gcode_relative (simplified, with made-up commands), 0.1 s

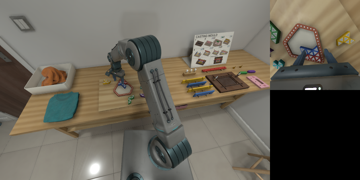R 543 289 69, 0 0 -100, 47 88 0, 64. Camera -2 150 651, 61 1 -79, 1 -100 0

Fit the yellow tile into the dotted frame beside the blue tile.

G91 G1 X8.0 Y26.8 Z1.0 A0.0 B0.1 C-10.5 S61.9
